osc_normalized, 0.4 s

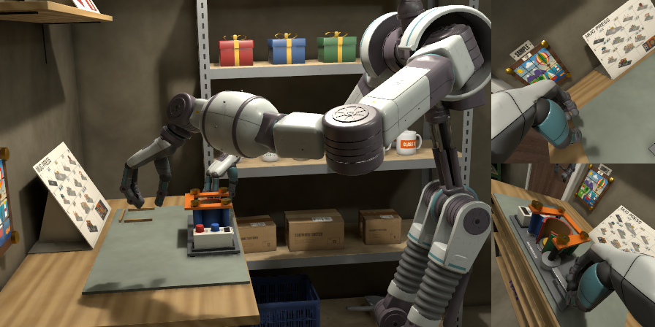R 594 -260 78, 1 0 -100, 86 51 1, 21, tips 21 36 153, 34 77 155, 9 78 154. L 796 192 218, 1 0 -100, -99 10 -1, 28, tips 21 -34 153, 34 -82 155, 10 -82 155. Base. Camera 656 1652 623, -7 -97 -22, -100 8 -3

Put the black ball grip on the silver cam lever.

[0.000, 0.000, 0.000, 0.000, 0.000, 0.000, 0.64, -0.004, -0.042, 0.009, 0.008, 0.024, 0.004, 0.001, 0.013, -0.002, 0.000, 0.000, 0.000, 0.000, 0.000, 0.000, 0.52, 0.000, 0.000, 0.000, 0.000, 0.000, 0.000, 0.000, 0.000, 0.000, 0.000, 0.000, 0.000]
